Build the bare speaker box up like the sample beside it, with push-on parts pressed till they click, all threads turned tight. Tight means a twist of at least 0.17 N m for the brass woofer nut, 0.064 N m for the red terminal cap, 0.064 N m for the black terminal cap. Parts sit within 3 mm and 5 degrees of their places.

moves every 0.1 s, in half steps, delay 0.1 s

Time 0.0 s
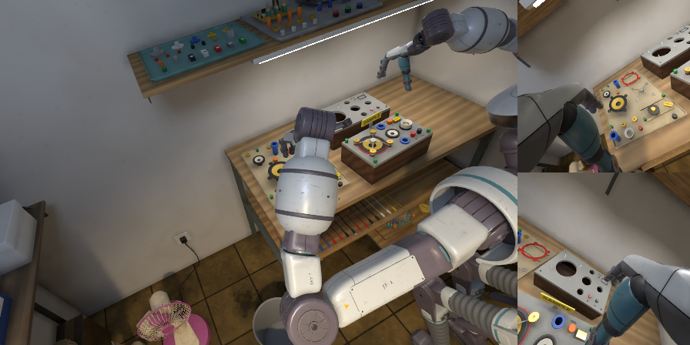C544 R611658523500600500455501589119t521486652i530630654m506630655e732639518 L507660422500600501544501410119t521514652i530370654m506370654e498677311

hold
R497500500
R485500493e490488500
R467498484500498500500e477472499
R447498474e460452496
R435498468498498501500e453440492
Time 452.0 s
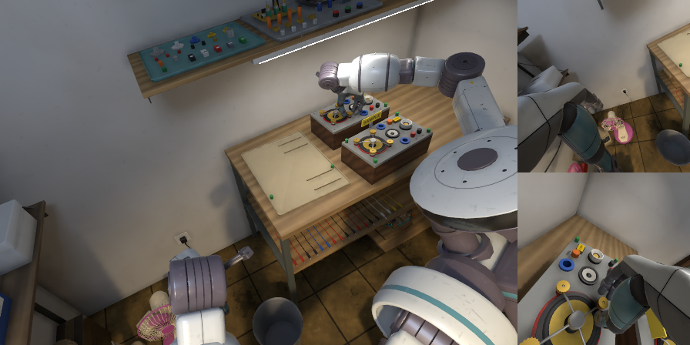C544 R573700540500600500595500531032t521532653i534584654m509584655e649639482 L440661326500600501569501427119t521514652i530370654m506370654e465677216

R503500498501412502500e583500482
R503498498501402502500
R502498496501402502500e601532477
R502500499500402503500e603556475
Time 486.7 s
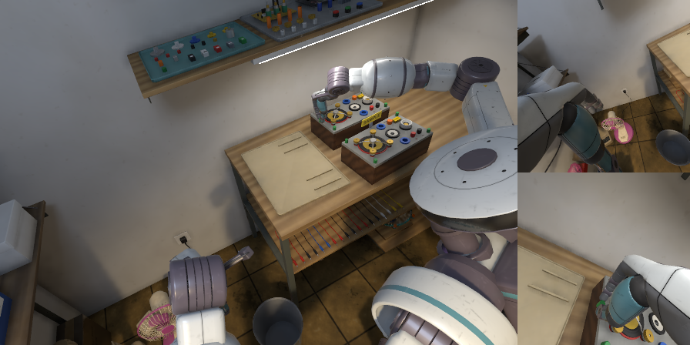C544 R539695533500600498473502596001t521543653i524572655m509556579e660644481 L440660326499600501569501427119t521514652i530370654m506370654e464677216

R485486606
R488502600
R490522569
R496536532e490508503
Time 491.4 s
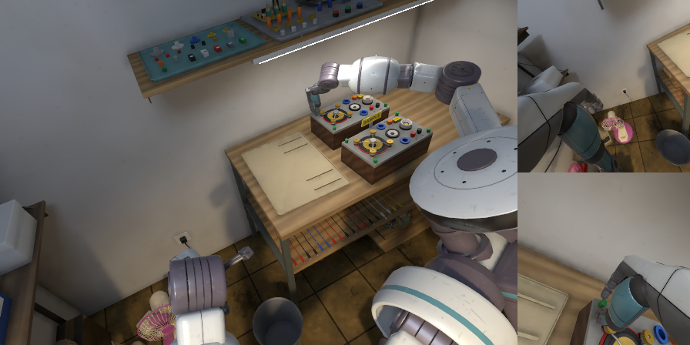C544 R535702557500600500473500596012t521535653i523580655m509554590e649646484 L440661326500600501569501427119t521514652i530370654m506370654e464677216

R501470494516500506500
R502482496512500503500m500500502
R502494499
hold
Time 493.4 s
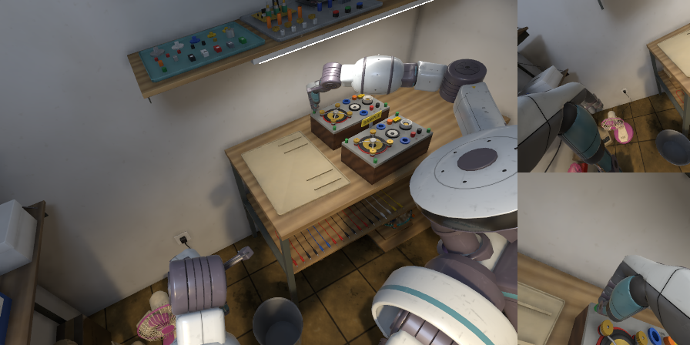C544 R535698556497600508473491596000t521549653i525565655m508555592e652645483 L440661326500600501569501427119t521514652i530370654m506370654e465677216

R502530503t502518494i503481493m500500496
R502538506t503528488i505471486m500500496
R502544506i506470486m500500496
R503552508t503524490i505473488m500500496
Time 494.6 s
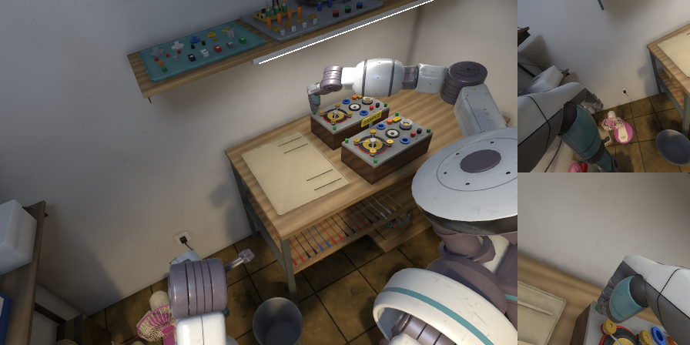C544 R535700556496599509473490596000t521550652i526563655m508556579e653647483 L440660324499600501569501427119t521514652i530370654m506370654e465677216

R501504504e499492498
R501488502e499488498
R501470502e500486497
R504456499i504473487e502480496
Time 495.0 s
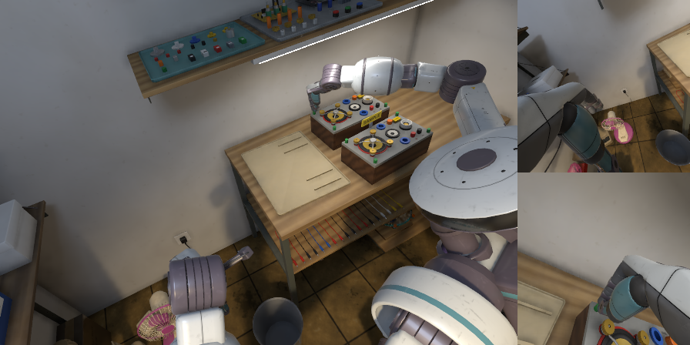C544 R535698556497600508473491596000t520550652i526563655m508556579e653646483 L440660326500600501569501427119t521514652i530370654m506370654e464677216

R521458495t503512495i502488495m500499503e514486495
R540464494500498500500t501483501i497521502m500498509
R567472491499496498500t501465501i495538500m500500510
R589470490497496500500t501464502i496533501m500500508
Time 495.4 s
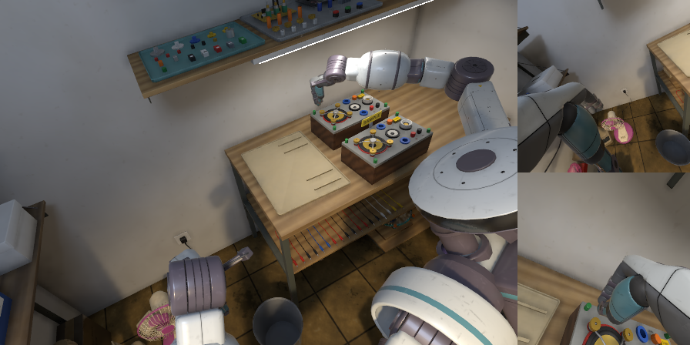C544 R541690555497600508472491596000t521546652i525570655m508554585e656643482 L440661325500600501569501427119t521514652i530370654m506370654e464677216

R599470488496494498500t500474500i498524498m500500503
R599472488496494498500i499509499m500499504e582508473
R598476489496494498500e581520472
R599478488494494499500t500499500e578532471
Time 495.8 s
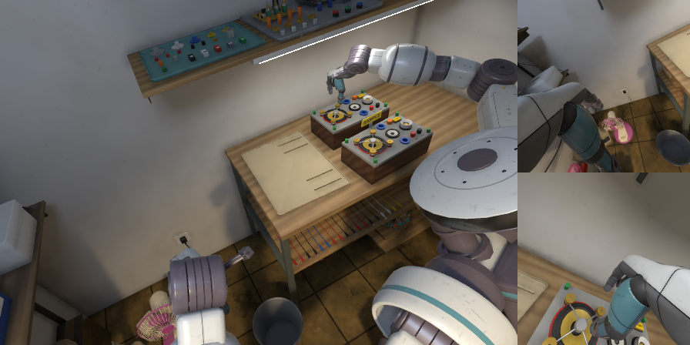C544 R562684553498600507468493595044t522513653i522602655m508554591e674646477 L440660326500600501569501427119t521514652i530370654m506370654e464677216

R602480488494494499500
R602478488496496498500
R599482488496496498500
R599482488496494498500
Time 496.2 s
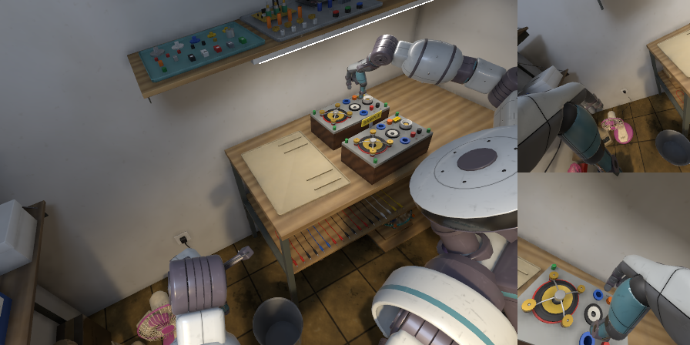C544 R583679550499600504465496593045t522513653i521603655m508554593e691652470 L440660326500600501569501427119t521514652i530370654m506370654e464677216

R602482488496494498500
R602486488496494498500
R599490488496494498500
R592494488496496498500
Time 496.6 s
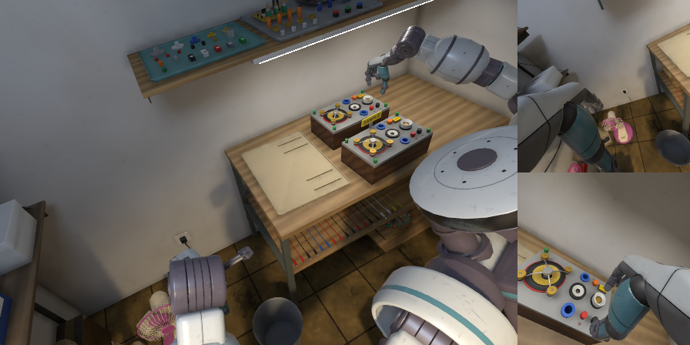C544 R605676548499600502460498592045t522513653i521603655m508554593e704658462 L440661326500600501569501427119t521514652i530370654m506370654e464677216

R572502490496496498500
R548510495
R523510498
hold
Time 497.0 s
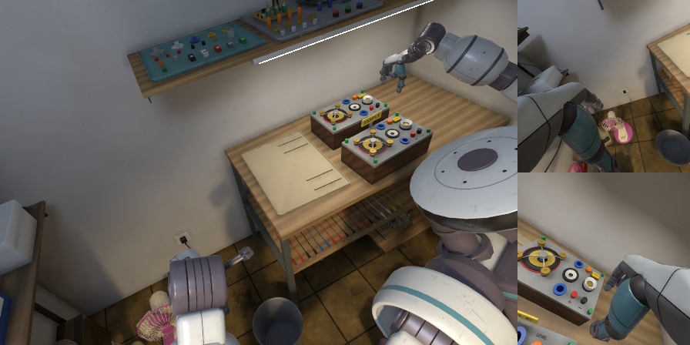C544 R619676546500600500458500591045t522513653i521603655m508554593e713662455 L440660326500600501569501427119t521514652i530370654m506370654e464677216

hold
hold
hold
hold
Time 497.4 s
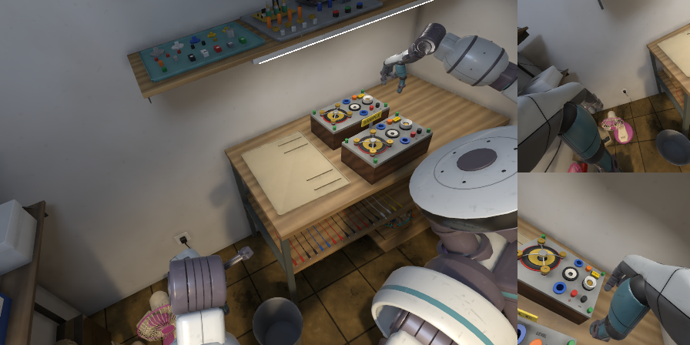C544 R619677546500600500458500591045t522513653i521603655m508554593e713663454 L440661326500600501569501427119t521514652i530370654m506370654e464677216

hold
hold
hold
hold
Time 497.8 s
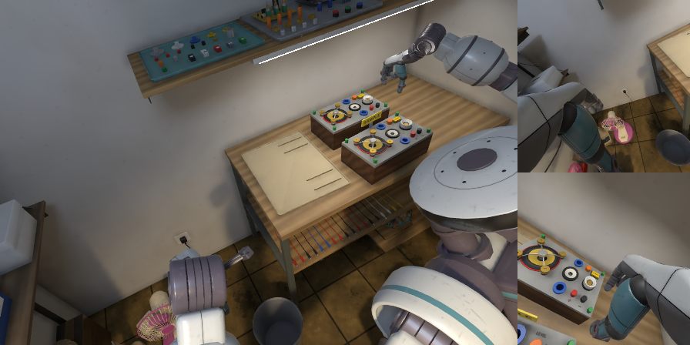C544 R619677546500600500458500591045t522513653i521603655m508554593e713663454 L440661326500600501569501427119t521514652i530370654m506370654e464677216

hold
hold
hold
hold
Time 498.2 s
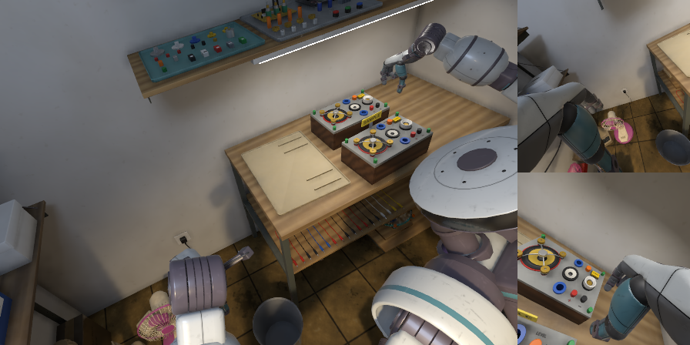C544 R619677546500600500458500591045t522513653i521603655m508554593e713663454 L440661326500600501569501427119t521514652i530370654m506370654e464677216

done
